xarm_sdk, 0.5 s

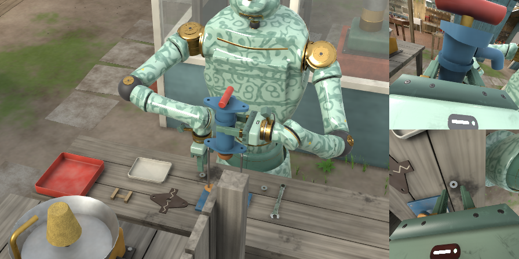R 427 -93 59, -1 1 -100, -100 0 1, 31. L 532 13 346, 1 -100 0, -100 -1 2, 58. Base. Camera 1803 385 1316, -75 -28 -60, -33 94 -2
right.set_servo_cartesian([426.7, -93.0, 59.4, 179.4, 0.3, -89.9])
right.set_gripper_position(239)
left.set_servo_cartesian([532.0, 13.4, 346.3, 81.8, -88.8, 8.6])
left.set_gripper_position(446)
base.move(0.0, 0.0, 0.0)

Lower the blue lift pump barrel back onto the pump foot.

right.set_servo_cartesian([426.1, -93.0, 59.8, 179.4, 0.3, -89.9])
left.set_servo_cartesian([530.7, 13.6, 336.9, 69.0, -88.6, 21.4])
left.set_gripper_position(370)
